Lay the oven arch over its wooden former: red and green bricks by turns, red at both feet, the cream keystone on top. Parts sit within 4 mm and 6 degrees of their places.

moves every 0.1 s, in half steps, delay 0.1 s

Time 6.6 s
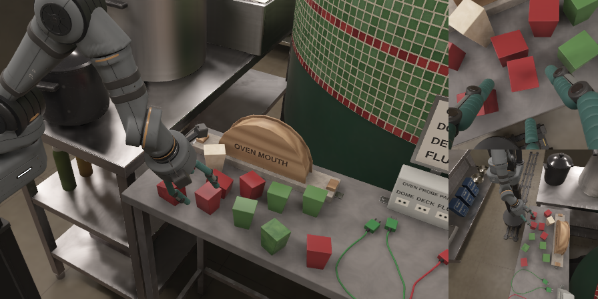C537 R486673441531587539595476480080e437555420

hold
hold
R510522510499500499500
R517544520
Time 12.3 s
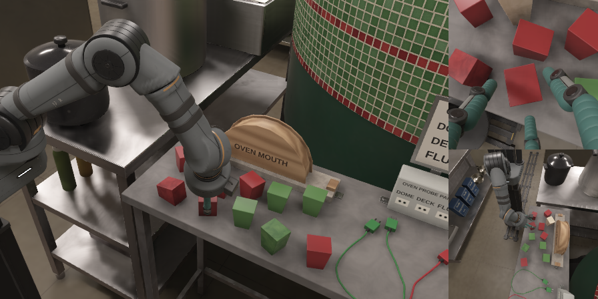C537 R492677440500587549586475544073e456570411

R500388483
R499392490
R499400493
R500422497
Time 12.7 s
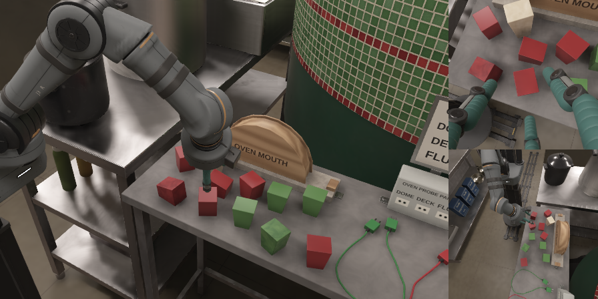C537 R492654436500587549586475544073e446557409

R501444499
R501472501
R500492500
hold
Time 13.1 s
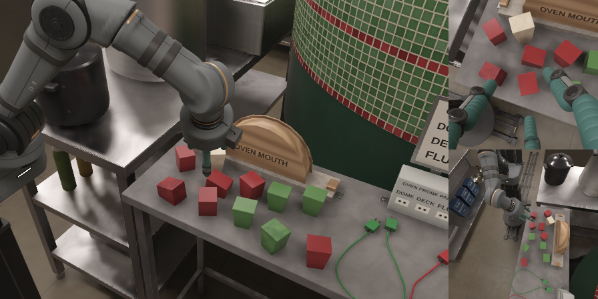C537 R492644436499587549586476544073e441553409

hold
hold
B502500505
B504500513
R501500501 B508500523
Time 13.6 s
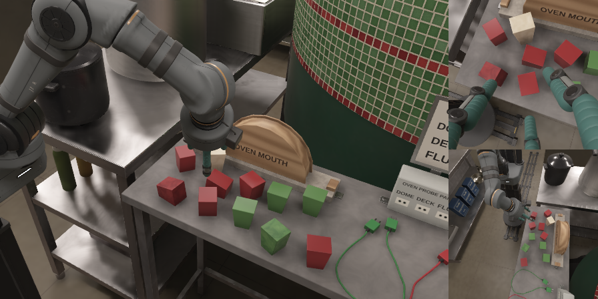C537 R492644436499587549586476545073e441553409

B511500532
B514499541
B517499549
B520498557
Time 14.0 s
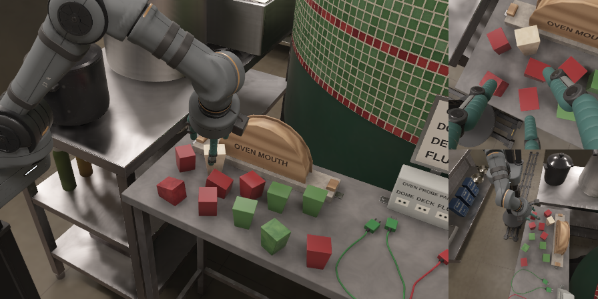C537 R494644448494587549582476552073e445553416

B523496563
B525496569
B527494573
B528491576
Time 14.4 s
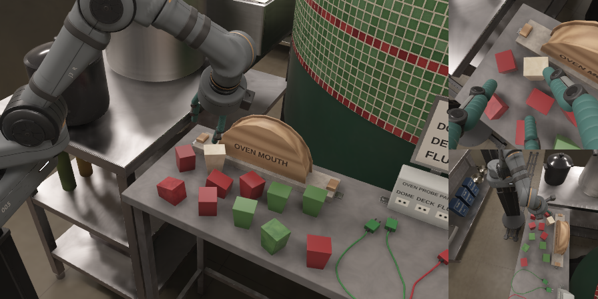C537 R494644470485587547570476567073e453553429

B528490579
B528489580
B527486580
B526484579
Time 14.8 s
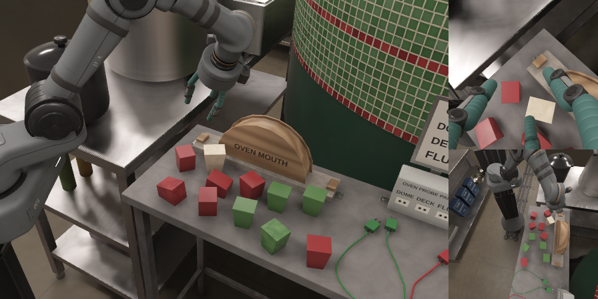C537 R488644494474587542552476582073e457553445

B524484577
B522484573
B519484569
B516484563
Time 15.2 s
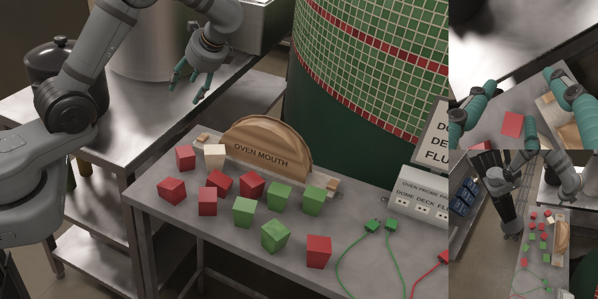C537 R475644513465587535532476592073e457553458

B514485556
B512487549
B509489542
B506491533
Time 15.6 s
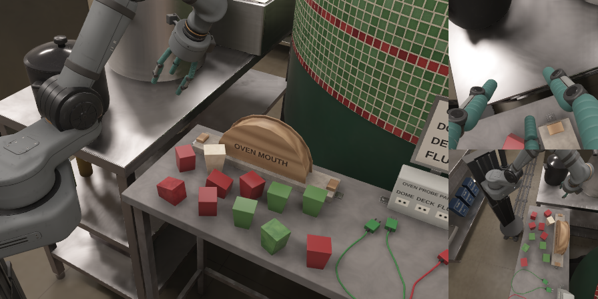C537 R461644523460587528515476596073e453553466

B504493524
B503496514
hold
hold
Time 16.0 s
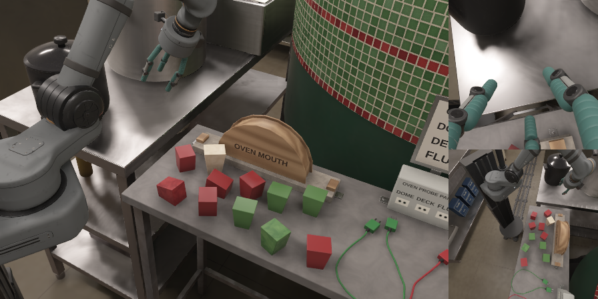C537 R454644527458587525508476597073e451553469

hold
hold
R503508480503496494509
R507518462507488487500
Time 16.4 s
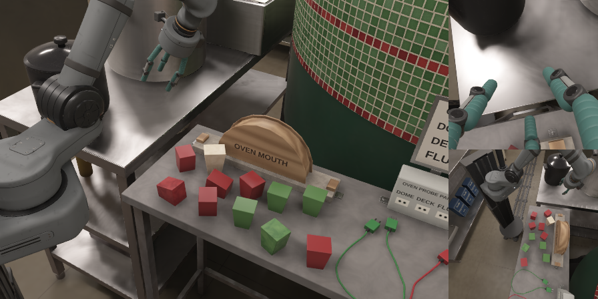C537 R454644527458587525508476597073e451553469

R507520453513478476500
R508518452518468465500
R507516448517460458500
R507516445514454455500
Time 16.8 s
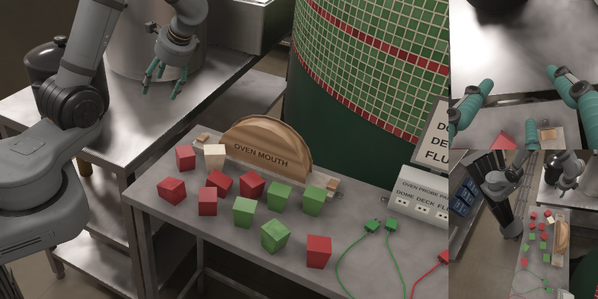C537 R456648518469591528488467593082e445547462

R510516442508450455500
R510514439503448455500
R508514438496446456500
R508516438491446458500
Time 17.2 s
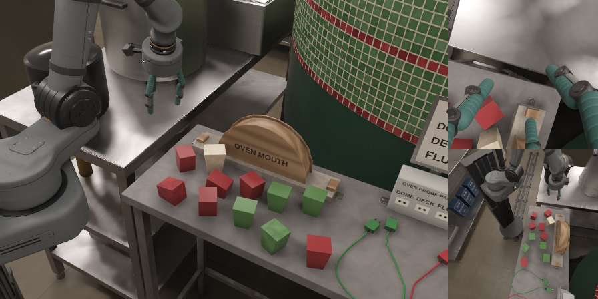C537 R458651505491595528444471578082e434541452

R510520439486444463500
R511522438480444466500
R511524438474444469500
R511526438470444473500
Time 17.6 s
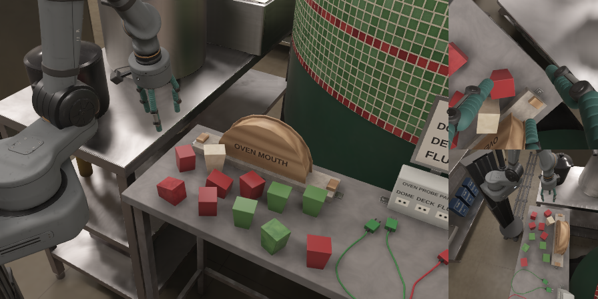C537 R460655491508598520412498548082e427539446

R510526439465444479500
R511528441462446482500e486508540
R513528442458448486500e486514551
R510528445456450490500e493520552
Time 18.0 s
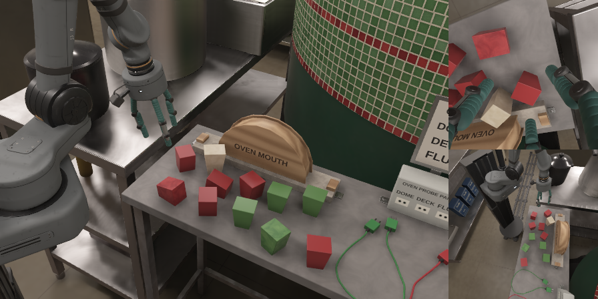C537 R462661478520598503402519504082e424540450

R510526448458458495500e500520548
R513526450465466499500e507524541
R514528458476480499500e510524530
R513528465489492497500e513522516
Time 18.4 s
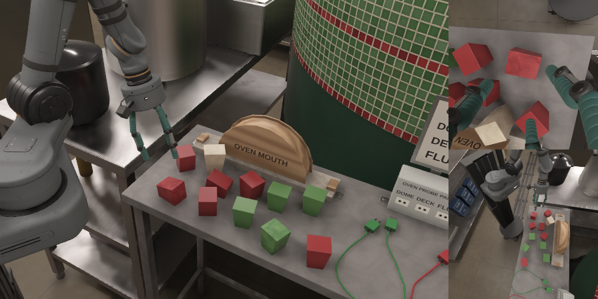C537 R463667467525595483408518466082e424544460

R507518479
hold
hold
hold
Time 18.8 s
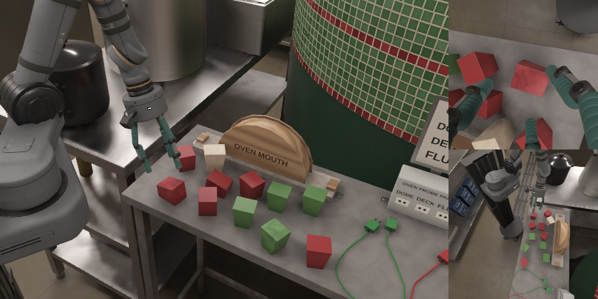C537 R464671462526594480409517461082e426547462

R508522497
R514546491e526538517
R518564487e528554514
R518568487500500500487e530560510
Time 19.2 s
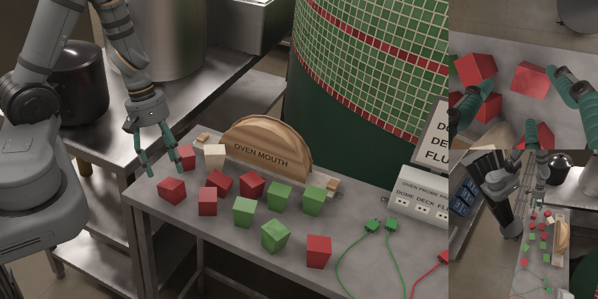C537 R466676461526594479409516462082e429551464

R516556487
R511540491500500500466
R507520496
R503504500
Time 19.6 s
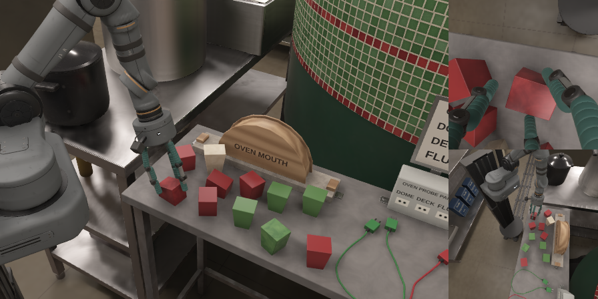C537 R469688458525594479409516462065e435562465

R500496500
R500494500
R500490500
R500482500
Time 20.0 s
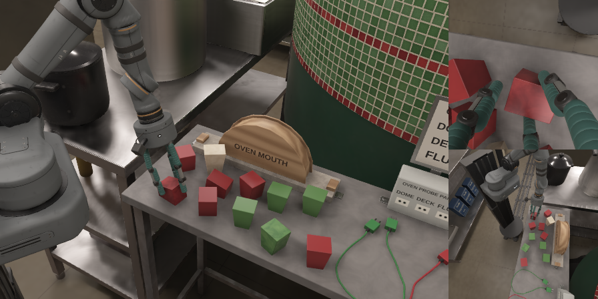C537 R469688458525594479409516462057e435562465

R500474500
R500470500
R499480499
hold
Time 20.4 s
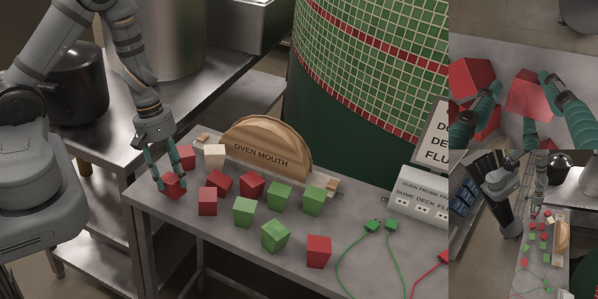C537 R469683458526594479409516462057e434557464

hold
R506476500
R513450501
R534434500500500497500
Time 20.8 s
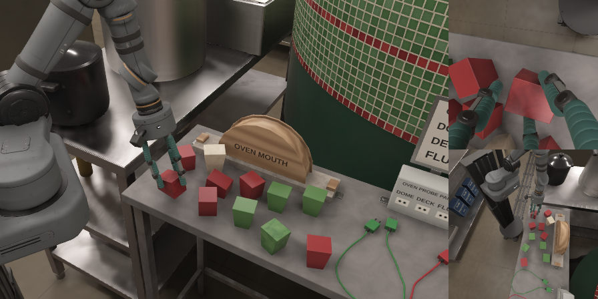C537 R469681458526594479409516462057e434555464

R558430496500498494500e496462467
R582438494501496493500e506474466
R598448493501494490500
R606460490500494489500
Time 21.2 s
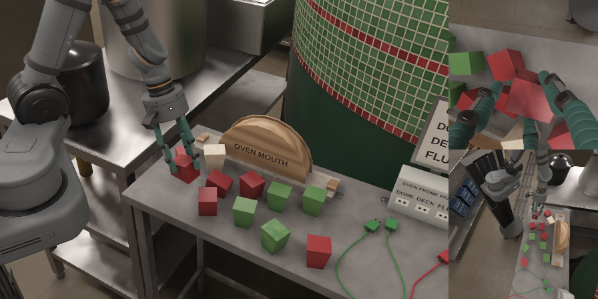C537 R481667458529593480410519461057e433547457

R610468488500492489500
R610474485500492489500
R609478484500494492500
R610482483500496494500
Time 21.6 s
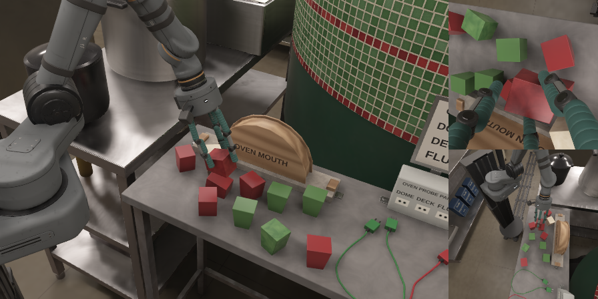C537 R505660455537591481414526456057e443547453

R612486484500494497500
R613492488501494499500
R612496490500494500500
R610502497500494503500
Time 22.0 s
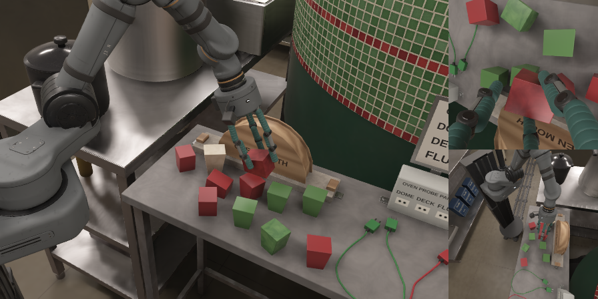C537 R529657451539591482416526453057e459550450

R610508505501494504500
R608518517500494506500
R603528526500496508500
R592538541500496508500
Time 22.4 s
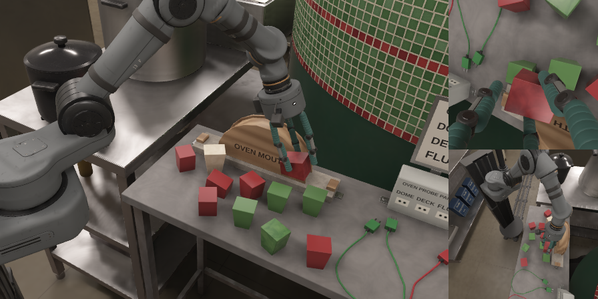C537 R553659452534592482416522450057e480560448

R582544551501496507500
R565548553
R550550552501498499500
R528546542
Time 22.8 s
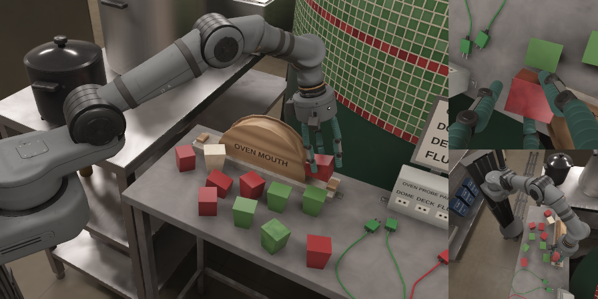C537 R571669461528594483416516449057e498583451

R511538531
R503520517
R500506506
hold
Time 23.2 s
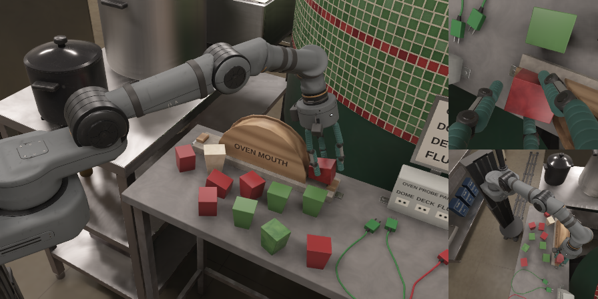C537 R575677468529594483416517448057e501598455

hold
hold
R496500501
R493500504
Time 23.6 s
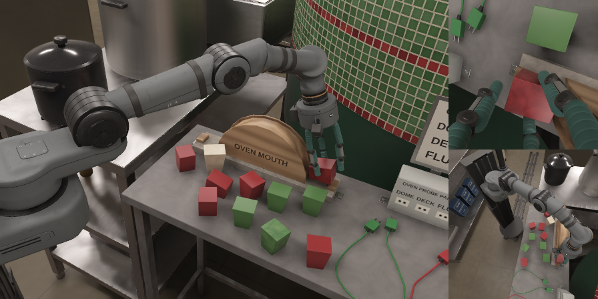C537 R575677468529594483416517448057e501598455

R492502506501498501500
R492504506
R493504504500500500500
R493504504
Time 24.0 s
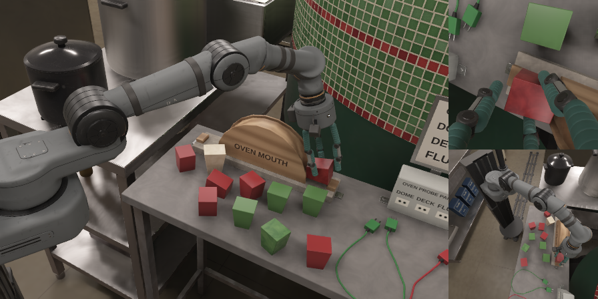C537 R573678469529594484417517447057e500596455

R493506504
R496508501
R499508499
R500510500
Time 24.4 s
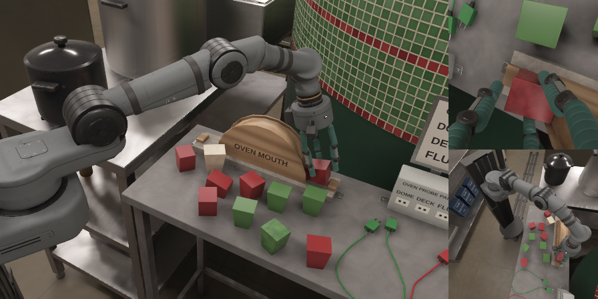C537 R572680470529594484417517448057e500596456

R500510500
R500508500
R500508500
R500508500
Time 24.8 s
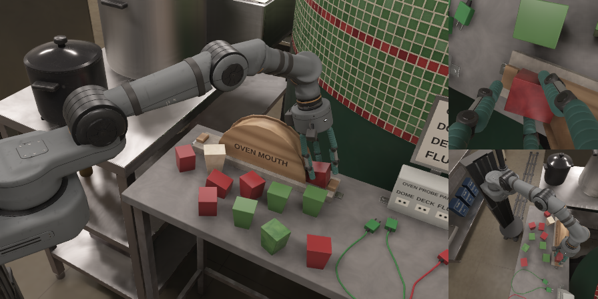C537 R572682470529594484416517448057e500597456

R500506500
hold
hold
R500502500500500500516
hold
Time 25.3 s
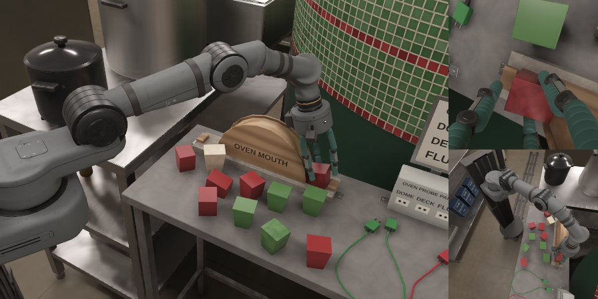C537 R572683470529594484417517448057e500598456

R500500500
R499494501
R492478503
R484460504
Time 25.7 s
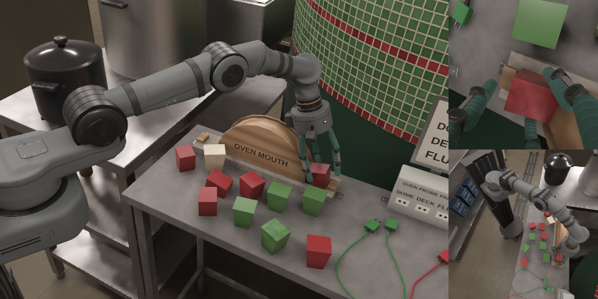C537 R572683470529594484417517448073e500597456

R473446502501506499500
R466440497504514496500
R467448493510526490500
R469460492515540484506
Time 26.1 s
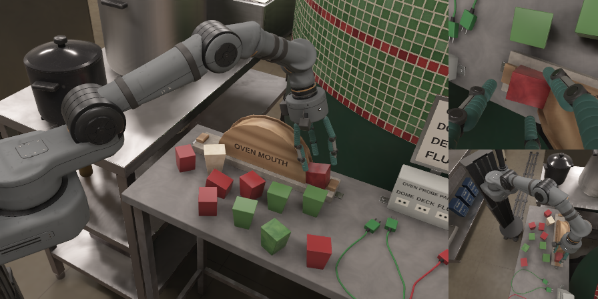C537 R567672470530594484415519452073e495584457

R467464490518550482500
R463464489523558480500
R456466487525560480500
R453468485525562480500
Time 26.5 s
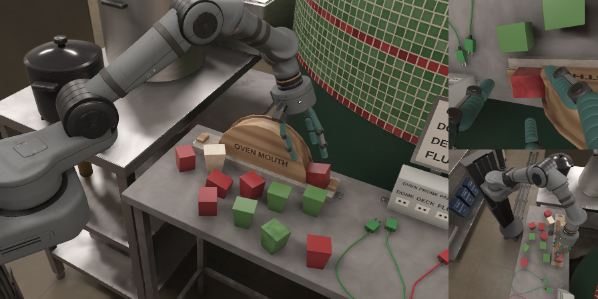C537 R560664468538591486408537488079e484569456

R452472486525562480500
R452476489527562479500
R449480489527560479500
R446486489527560482500
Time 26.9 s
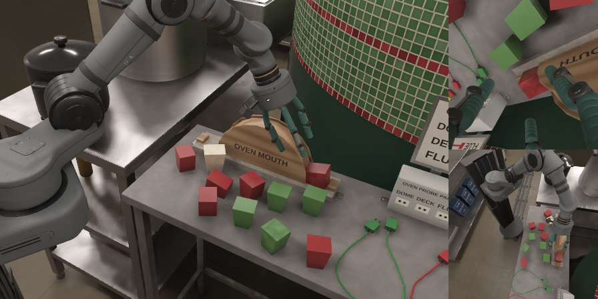C537 R550657466546587485421548537079e470560457

R445494487527562482500
R446504483528562480500
R449518480527560479500
R456526479527558479500
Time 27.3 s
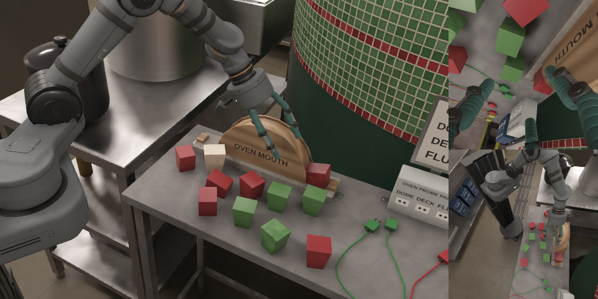C537 R538656463552583481454545577079e456558459

R465530479524552482500
R473534479520542486500
R486538480511528491500
R494538483504514496500
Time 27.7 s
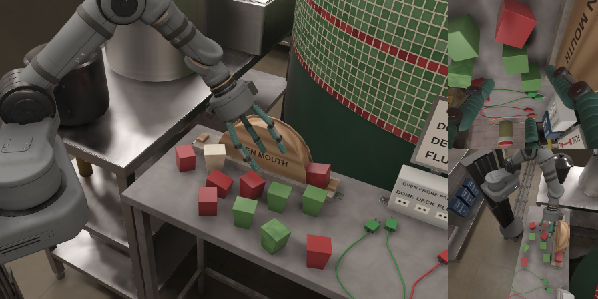C537 R529662458555580476493533594079e448563460

R500524489
hold
R500500500
R499500501500500500500
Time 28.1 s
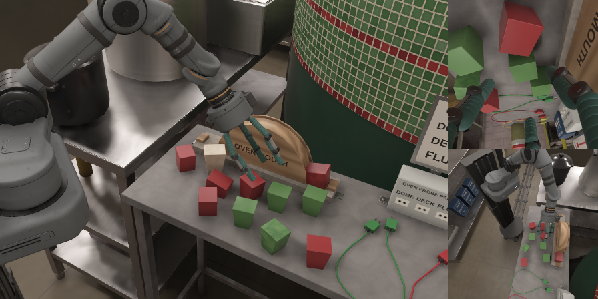C537 R529667456555579474499532595079e448567460

hold
R501504499
R513520496
R525538491501500499500
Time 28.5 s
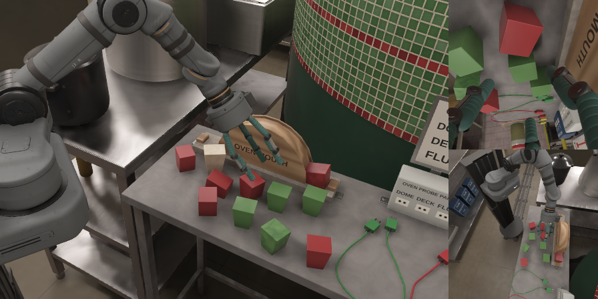C537 R529668456555579474499532595079e448568460

R535552487
R540558486503500500489
R534548486
R525534489500500500469
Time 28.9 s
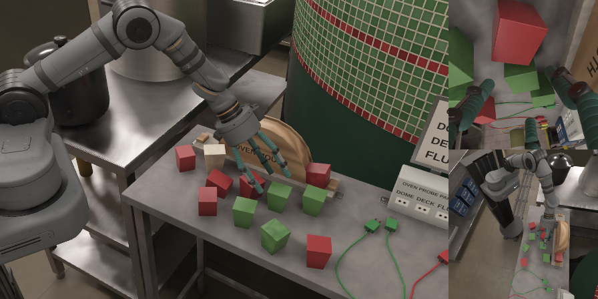C537 R536678453555579475500531595078e456577459

R513516496
R503502500
hold
R500494500
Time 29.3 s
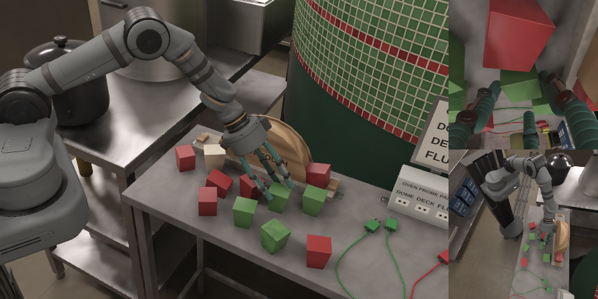C537 R539683452555580474500531595058e459581459

R500488500
R500482500
R500474500
R500470500
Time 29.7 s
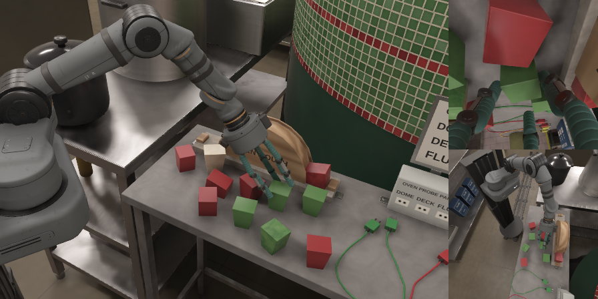C537 R539680452555579475500530595057e459579459

R499480499
R499492499
hold
hold
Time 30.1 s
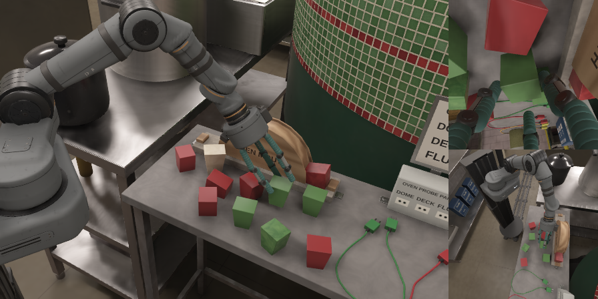C537 R539676452555580475500531595057e458576458

R499474501
R497444500
R487420499494492503500
R476410499490482507500
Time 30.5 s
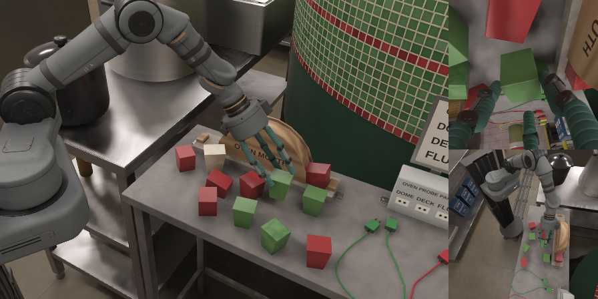C537 R538669452555579475499531595057e456571458

R460418500482470513500
R446436500470458518500
R431460502465448521500
R419476507465444524500
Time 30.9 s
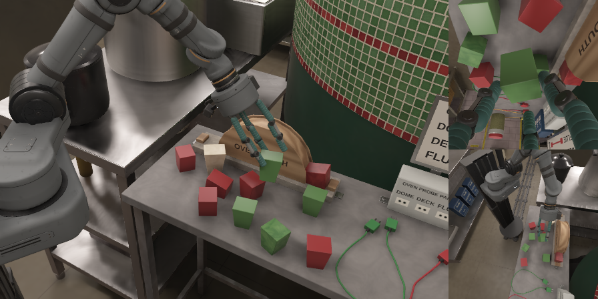C537 R529652452553581476471544585057e448556455

R412488512462444524500
R411498516460444526500
R414506522460444526500
R417510524460444526500
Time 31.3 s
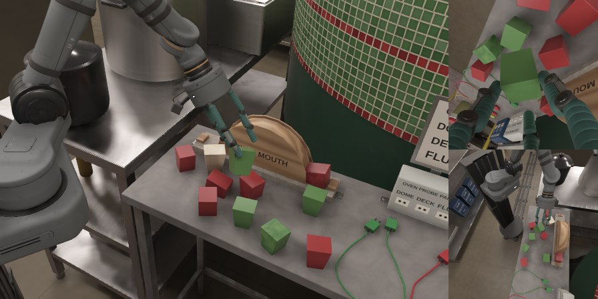C537 R510650455549584475432555549057e437548455

R417514524460444526500
R417520524461446528500
R419526524461446528500
R424530523461446528500
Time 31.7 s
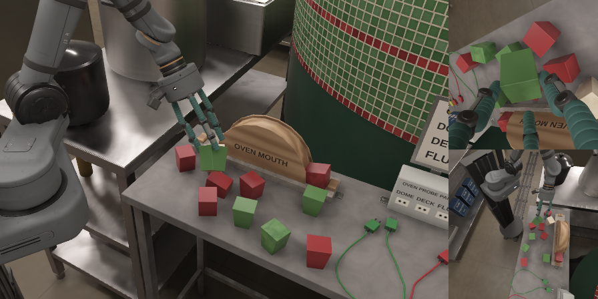C537 R492654461544585470411546501057e430546459

R425534521459448530500
R428540519461448531500
R434546519462450533500
R439550516462450533500
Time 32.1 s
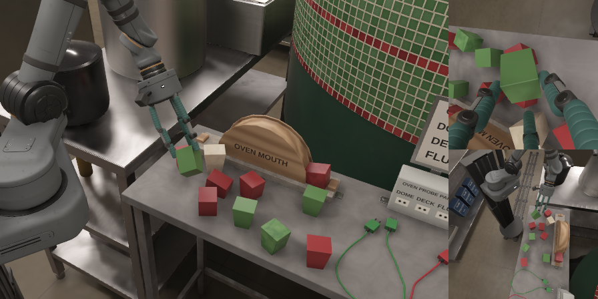C537 R477662465539583461413519454057e427549469

R446556514461452534500
R452562511463456534500
R463568509469462531500
R475570506477470526500
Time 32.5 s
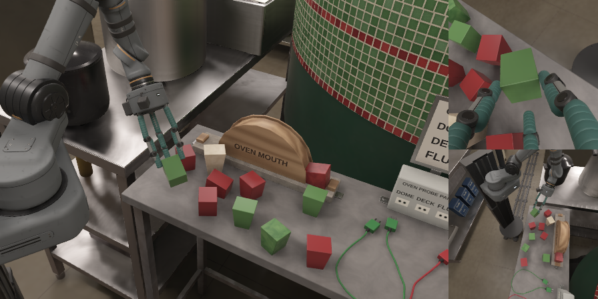C537 R465675468534579450435481427057e428560484

R484560501487484516500
R492546500
R497524500500498500500
hold
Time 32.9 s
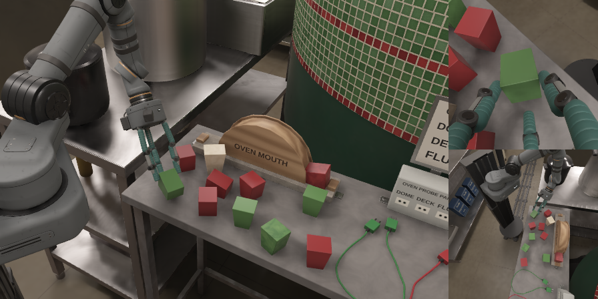C537 R462687469532578446445469422057e431572494

R499498501500500500500
hold
hold
hold
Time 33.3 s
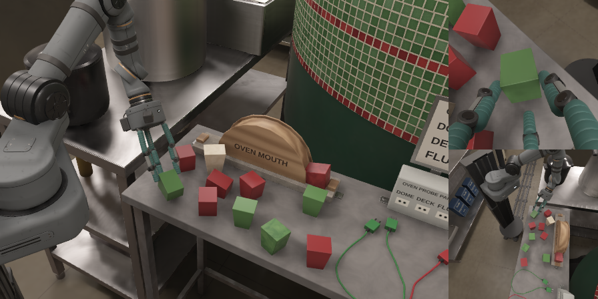C537 R462687469532578446445469422057e430573494

R500502500
R500506500
R501508501
R501508501
R500508500
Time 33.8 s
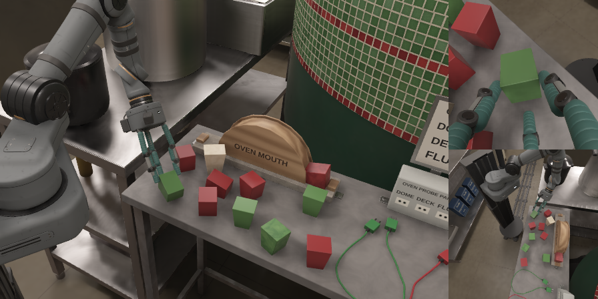C537 R462689469532578446445469422057e431574495

R500506500
hold
R499502501501500501500
hold
